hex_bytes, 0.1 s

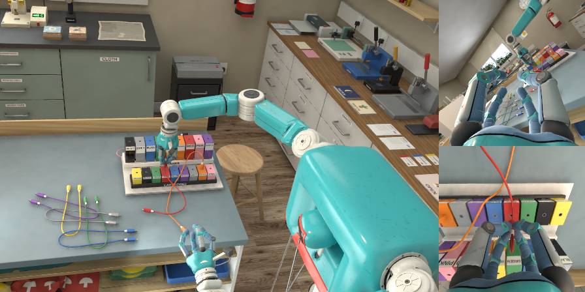R -80 1009 1343, -3 100 1, -85 -3 52, 5, tips 0 -10 122, 10 0 123, 0 9 123, -9 0 122. L 42 939 915, -30 -26 92, 95 0 31, 30, tips 0 21 123, 21 0 123, 0 -21 123, -22 0 123. Base. Camera 1123, 7 56 82, 99 -12 0

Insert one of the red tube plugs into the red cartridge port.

7F880281E800800800FFF800800800800800800800800800800800800800800800800800800C40800800800800800800800800800800800800800800800
